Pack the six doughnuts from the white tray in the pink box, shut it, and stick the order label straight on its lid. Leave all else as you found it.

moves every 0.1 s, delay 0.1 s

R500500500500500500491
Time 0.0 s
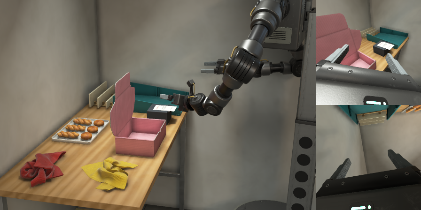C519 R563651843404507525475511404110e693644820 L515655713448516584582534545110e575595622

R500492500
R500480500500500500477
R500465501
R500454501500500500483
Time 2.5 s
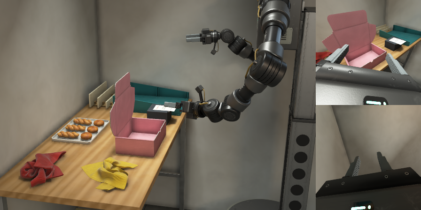C519 R532606819400507500501511401050e649647828 L519655681428516568568534565110e600595608

B522502573
B523502576
B523502579
R500500499 L501500499 B523502580
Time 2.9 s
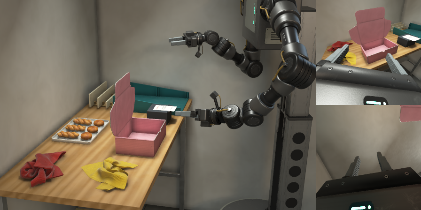C519 R510606791403507477523511403050e622647826 L528655654414516549552534579110e624595602

B524502582
B525502583
B524502582
B524502581
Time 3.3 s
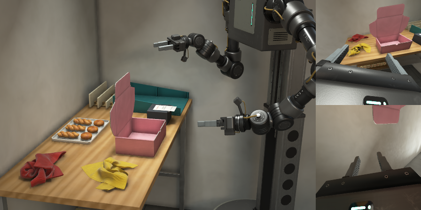C519 R494606756412507454547511412050e594647818 L547655627405516527530534589110e652594601

B523502579
B522502576
B521502572
B520502568
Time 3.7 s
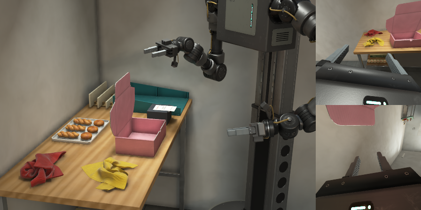C519 R487606721425507435566511425050e571647804 L568655608401516504509534593110e677594607

L499500501 B519502563
B517501557
R500500501 B515501550
B513501544
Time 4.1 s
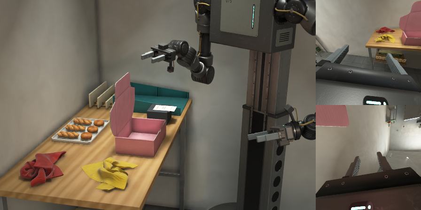C519 R488606694437507423578511438050e555647790 L587655597402516487493534594110e695595615

B510501537
B508501529
B506501522
R500500502 L499499500 B504501514
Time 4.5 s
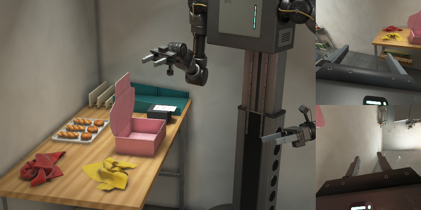C519 R490606680444507417583511445050e548647782 L598655592404516478484534593110e703595620

R499500502 L498500500 B502501505
B502501496
B505501486
B509501475
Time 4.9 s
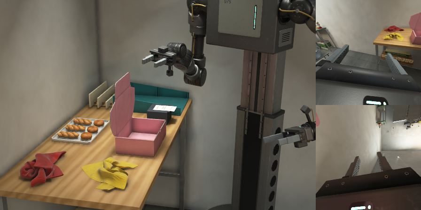C519 R489605681444507417583511445050e547647782 L596655592404515478485534593110e701595618

L498500499 B513500464
R497501499 B517500454
L497500499 B521500447
L498500501 B524499438
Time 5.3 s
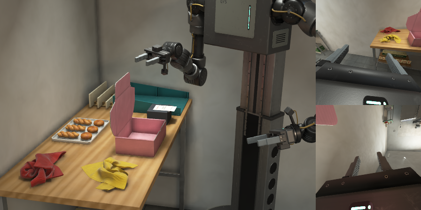C519 R478605689435507424576511436050e547646785 L574655589402516489495534594110e682595604

R499500501 B526499429
B528498423
R499501501 B530498418
R499501501 L498500500 B531497414
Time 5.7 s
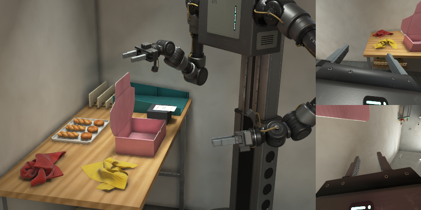C519 R462605710421507439561511422050e549646789 L535655592402515509514534593110e644595584

B532497412
B533497411
L500500502 B533497413
B533497414
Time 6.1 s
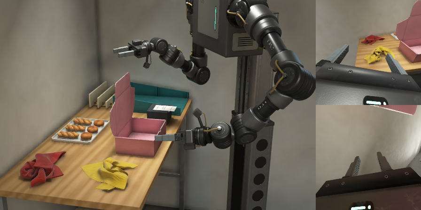C519 R448606738408507461540511409050e553646793 L490655606407516534537534586110e594595571

B532497417
B531497420
B529497425
B526497433
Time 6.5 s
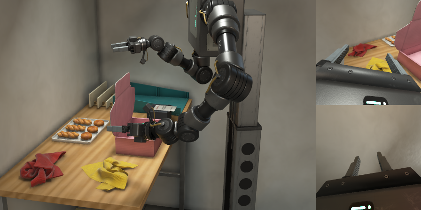C519 R442606767402507483518511402050e557646796 L452655629418516554556534575110e545595571

B524497440
L502499499 B521498449
B518498459
R501499499 B514498466
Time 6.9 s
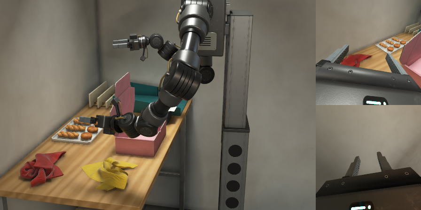C519 R442606788400507499502511401050e560646798 L430655649427516567568534565110e512595577

B511498474
R501499499 L502499499 B507499484
R501499499 L502499498
hold
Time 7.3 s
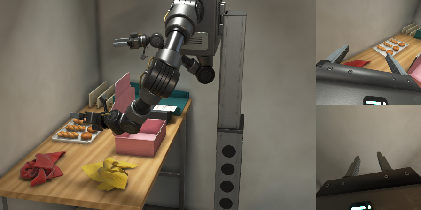C519 R443606794400507504496511401050e561646798 L423655657431516571571534562110e502595580

hold
hold
hold
hold
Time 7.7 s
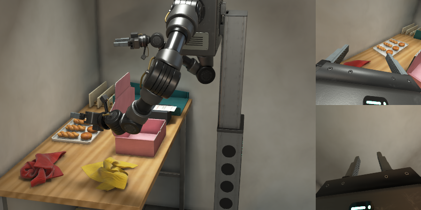C519 R443605794400507504496511401050e561647797 L424655656431516571571534562110e502595580

R496504501504498501500 L496505494503503499500 B500500500
R492507500508496503500 L492511487506506497496
R487511500513494505500 L487517482509510496500
R484514500515493506500 L483519480511512495482
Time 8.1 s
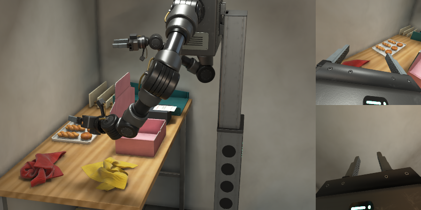C519 R440608794400503500500521402050e561646805 L421659652437512577577527558106e500598582

R483516500516493507500 L481521479509514493500
R484516500516492507500 L480522480505514491481
R486516500517492507500 L479520483500513489500
R487515500517492507500 L480517488495512488483
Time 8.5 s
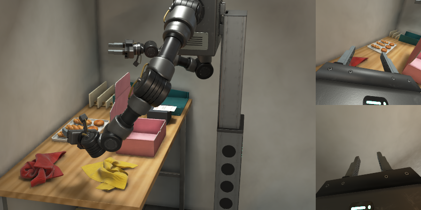C519 R434614794401495489507543410050e560643816 L413668644455512588589513544073e491606591

R488515500516492507500 L483511493490510488500
R490515500516492506500 L486506497487508489491
R492515499516491506500 L491501501486506489500
R493515498516491506500 L496498505485504489500
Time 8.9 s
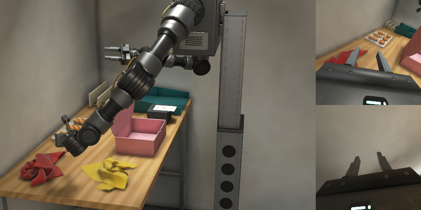C519 R429621793403490476512564424050e557640825 L407671642469531590595504532050e478598593

R494515498516491506500 L500495507484500489500
R496514499516491505500 L503494508484496490500
R498514499517491505500 L505494508485493492500
R499514498517491505500 L507495508486490494500
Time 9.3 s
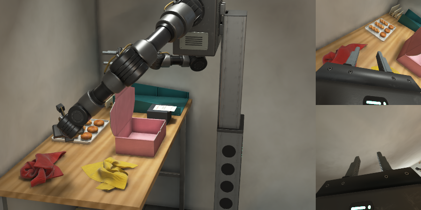C519 R427627793408489462515580442050e553636834 L407669645471554579593498536050e476584587

R499515497516491505500 L508495508487488495500
R500515497516491505500 L508494508488487496500
R501514498516491504500 L507496506490490496500
R502514498517491504500 L506498504493492497500
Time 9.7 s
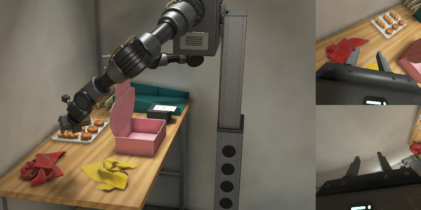C519 R427633792415493448515592464050e548631841 L411667648463568564586499550050e480578582

R502514498516491504500 L503502502496496499500
R502514498516491504500 L501505500
R502514497516490504500 L500505500
R502513497517491505500
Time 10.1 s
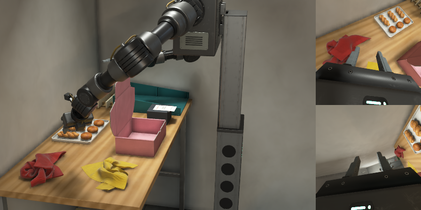C519 R428638791422502437512599488050e544626848 L411668649462571560584500554050e480578582

R503514497517491505500
R504513496517491504500
R503513497517491504500
R503513497517491504500
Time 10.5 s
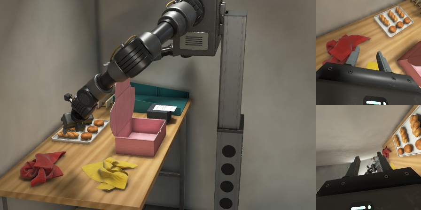C519 R429644789430513430505599513050e539621853 L411668649462571560584500553050e480578582

R503513497517492504500
R503513497517492504500
R503512497517492505500
R503512497517492505500
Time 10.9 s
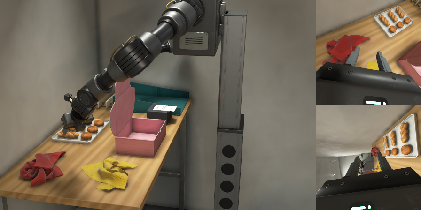C519 R430649788437526427496593536050e534617856 L411668649462571560584500553050e480578582

R504512498517492505500
R504511498517492505500
R504511499517493505500
R505511499517493505500
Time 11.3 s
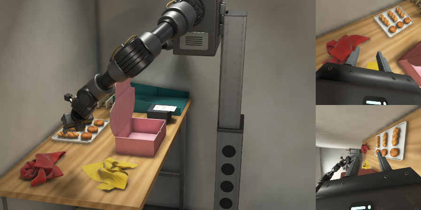C519 R432654787443539428484581557050e530613858 L411668649462571560584500553050e480578582

R505511500517493506500
R506510501517494506500
R506510502517494506500
R507509503517494506500
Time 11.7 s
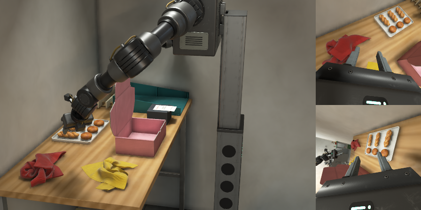C519 R434658788445551434472563572050e528611860 L411668649462571560584500553050e480578582

R507508503517494507500
R508508504517495507500
R508508505517495507500
R508508505517495507500
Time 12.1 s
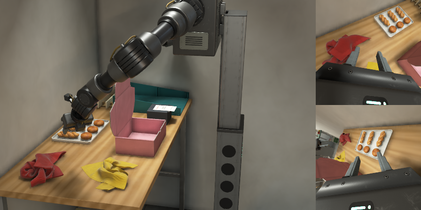C519 R437662789444561443461541582050e528609861 L411668649462571560585500553050e480578582

R508507505517495507500
R509507505517494507500
R510507506517494507500
R509506506516494506500
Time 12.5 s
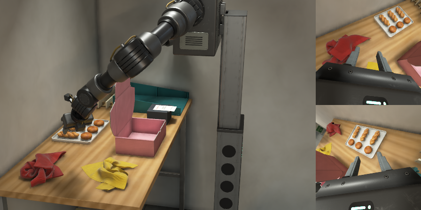C519 R441665791442567455451516586050e530608862 L411668649462571560585500553050e480578582

R508505505514495505500
R505504504510496504500
R503505502506498502500
R501507501
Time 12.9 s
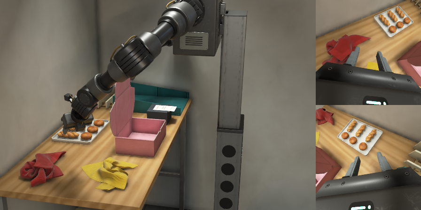C519 R443667793440571462446500584050e531608863 L411668649462571560585500553050e480578582

hold
hold
R500500500
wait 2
L500503512499499499500
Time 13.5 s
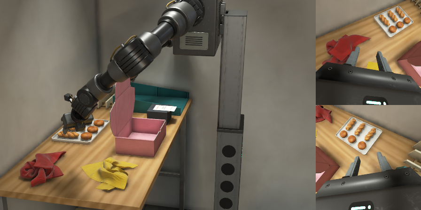C519 R443668793440571462446500584050e531609862 L411668649462571560584500553050e480578582

L500507526498498498503
L500511541498498498500
L500514548497497498509
L501514552497497497500
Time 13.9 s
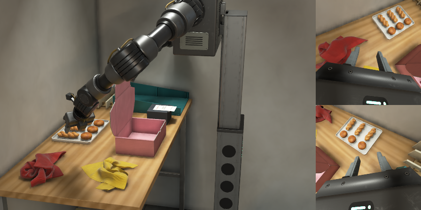C519 R443668793440571462446500584050e531609862 L411672663462573557583500556059e474584588

L501514552497496497506
L501513552497496498500e476519531
L502512552497497498504e476519534
L502512552497497498500
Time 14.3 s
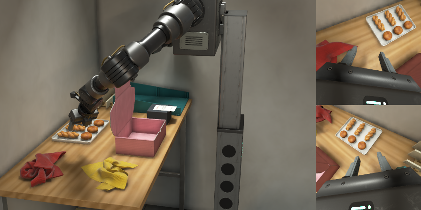C519 R443668793440571462446500584050e531609862 L412678685462577552580499560069e465592601

L502513552496497497500
L502514551496497498500
L502516550497496498500
L503521549497496498500
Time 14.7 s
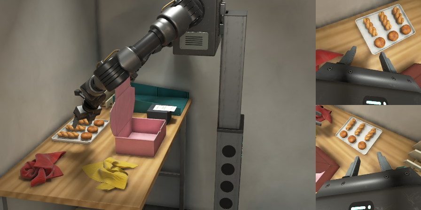C519 R443668793440571462446500584050e531609862 L413684706463580546577499564069e457601618

L503522547497497498500
L503520538498498498500
L502515527498498499500
L501508514
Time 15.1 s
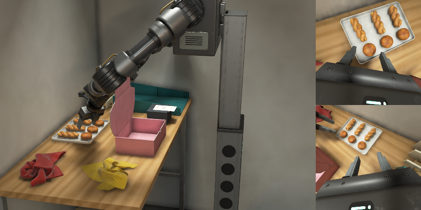C519 R443668793440571462446500584050e531609862 L414692722463583542575500567069e454609634

hold
hold
hold
hold
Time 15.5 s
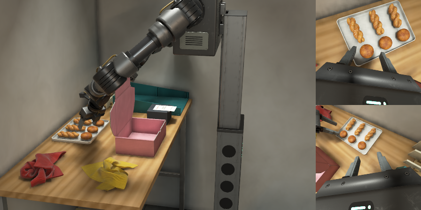C519 R443668793440571462446500584050e531609862 L414693723463583541574500567069e454609636

L498510501
L497521502501501500497
L497527503
L496527503
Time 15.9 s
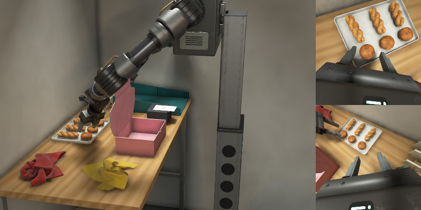C519 R443668793440571462446500584050e531609862 L413699724463583542575499566066e455612639

L497523503500500500497
L497516502
L499508502
hold
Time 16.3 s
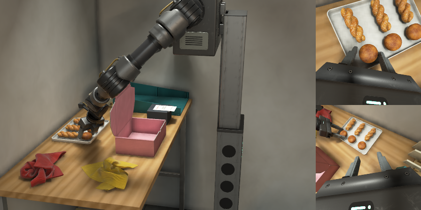C519 R443668793440571462446500584050e531609862 L412706725463583542575499566063e457615644

hold
L500500500500500500497
L500500500500500500496
hold
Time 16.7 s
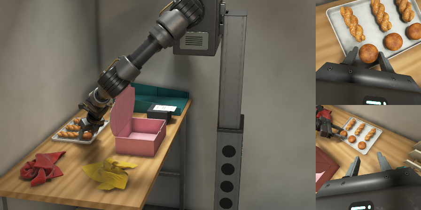C519 R443668793440571462446500584050e531609862 L412707725463583542575499566059e457615644

L500500500500500500497
hold
L500500500500500500497
hold
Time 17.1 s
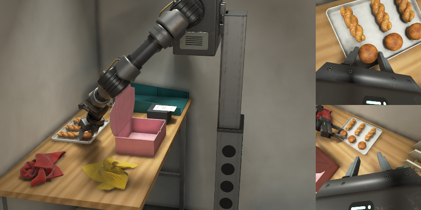C519 R443668793440571462446500584050e531609862 L412707725463583542575499566055e457615644

hold
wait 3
L500499500500500500497
L500499500500500500496
L500500499500500500509
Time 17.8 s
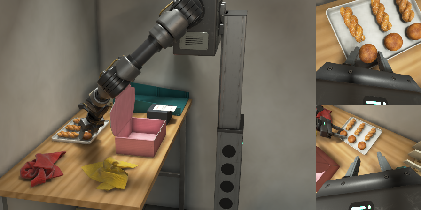C519 R443668793440571462446500584050e531609862 L412707725463583542575499566051e457615644

L500500499500500500497
hold
hold
L500500500500500500496
